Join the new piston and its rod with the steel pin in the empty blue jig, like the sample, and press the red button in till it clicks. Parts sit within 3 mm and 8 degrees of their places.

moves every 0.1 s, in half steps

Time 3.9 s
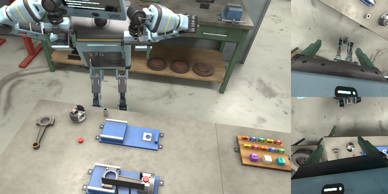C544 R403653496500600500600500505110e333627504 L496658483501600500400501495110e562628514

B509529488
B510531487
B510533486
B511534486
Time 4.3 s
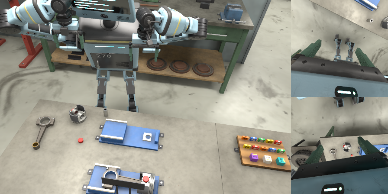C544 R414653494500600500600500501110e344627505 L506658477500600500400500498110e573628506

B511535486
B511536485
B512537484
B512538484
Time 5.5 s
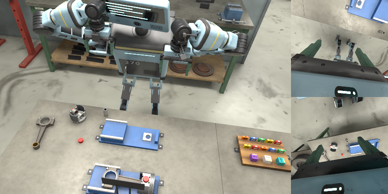C544 R451653484500600500599500488110e385627504 L540658454500600500401500512110e612628472

B511536485
B511535485
B511534486
B510533487
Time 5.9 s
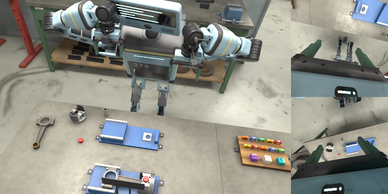C544 R464653479500600500598500483110e397627502 L551658445500600500402500517110e623628461

B510531488
B509529488
B508526489
B508525490
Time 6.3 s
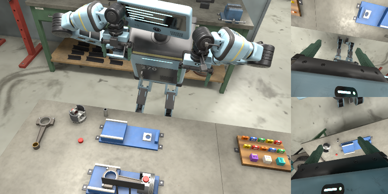C544 R473653475500600501598500479110e408627501 L559658438500600500402500520110e632628451

B507523491
B506521491
B506518492
B505515494
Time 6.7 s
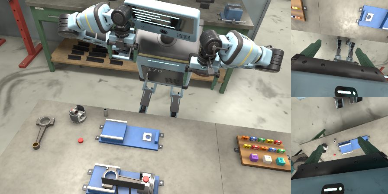C544 R480653472500600500597500476110e415627499 L566658432500600500403500524110e638628443

B504512495
B503510496
B502508497
B501505498
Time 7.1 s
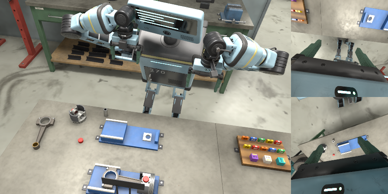C544 R483653470500600501597500475110e419627499 L568658429500600500403500525110e641628440

hold
hold
R481514492496514501500
R465528483491530503500
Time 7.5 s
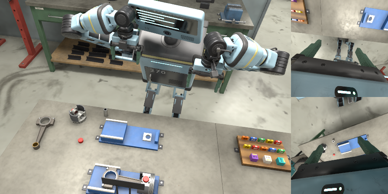C544 R482654469500600499596500471110e418628499 L568658429500600500403500525110e641628439

R445542475488546507500
R430554469484558510500
R421560464481566513500e471528535
R417562465483568516500e476526530
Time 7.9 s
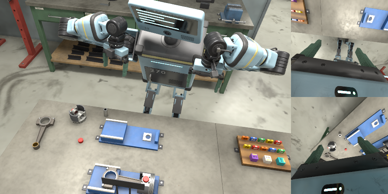C544 R470664464492599491580501440110e411634506 L568658429500600500403500525110e641628439

R416562467484568518500e482526520
R416564467488570519500e485526508
R414564468489570522500
R413564470493570523500
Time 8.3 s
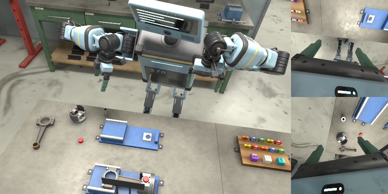C544 R450679456470595491532501405110e408640508 L568658429500600500403500525110e641628439

R416562473495570524500
R418562473499570525500
R418562473501568523500e508516467
R420562474504566522500e513506464
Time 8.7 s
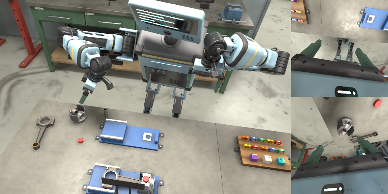C544 R432693450454588511480501402110e408645503 L568658429500600500403500525110e641628439

R427564478506564521500e516504461
R439562482507556517500e517512457
R462556489505534512500e509520469
R483546495501514504500e503520482
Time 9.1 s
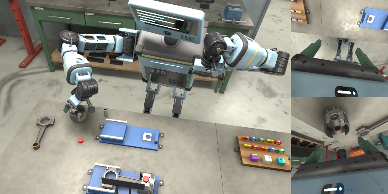C544 R419707446453581534443501418110e411648495 L568658429500600500403500525110e641628439

R494526498499504502500e500512494
Re501502498
hold
hold
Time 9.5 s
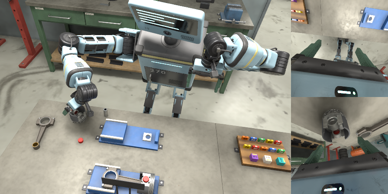C544 R418710446452581534441500419110e411649494 L568658429500600500403500525110e641628439

R501526502499500498500
R503552505499500496500
R501558504
R499552502501498498500
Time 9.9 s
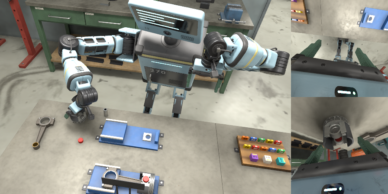C544 R418719447454582534441501419110e410653494 L568658429500600500403500525110e641628439

R499546502
R499540502
R500524500498500499500
R500508500
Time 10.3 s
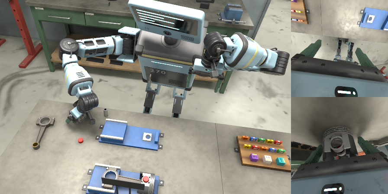C544 R418727447454582534442501419110e410657493 L568658429500600500403500525110e641628439

hold
R500500500500500500460
R500500500500500500460
R500500500500500500460
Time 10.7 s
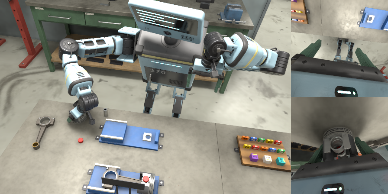C544 R418727447454582534442501419088e410657493 L568658429500600500403500525110e641628439

R500500500500500500460
R500500500500500500490
R500500500500500500490
R500500500500500500490
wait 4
R500470500
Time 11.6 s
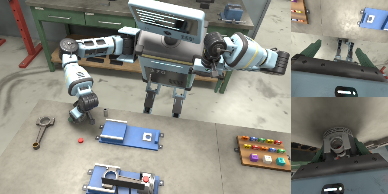C544 R418727447454582534442501419082e410657493 L568658429500600500403500525110e641628439

R502438499501500498500e502468509
R517414493495498494500
R536408486491496487500
R564430473485492475500
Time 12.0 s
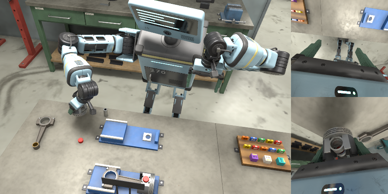C544 R422711445458586530443501418082e410650496 L568658429500600500403500525110e641628439

R591460461477488464500
R607482457475486459500e502494499
R614492455474484455500e504500493
R616496453475484453500e503508490
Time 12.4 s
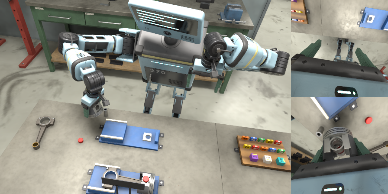C544 R447705435488599508454502411082e411648495 L568658429500600500403500525110e641628439

R616496453475486453500e501514490
R618496456477486451500e502520486
R617494458479484450500e503526482
R618492456480484448500e507528477
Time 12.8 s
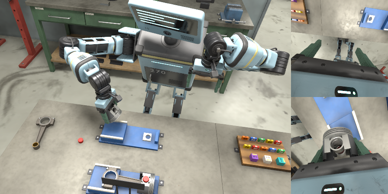C544 R472704426524597493465502406082e412652491 L568658429500600500403500525110e641628439

R618490456480484448500e511532472
R615490457482484449500e511540470
R615488459484486447500e517544465
R614492461486486448500
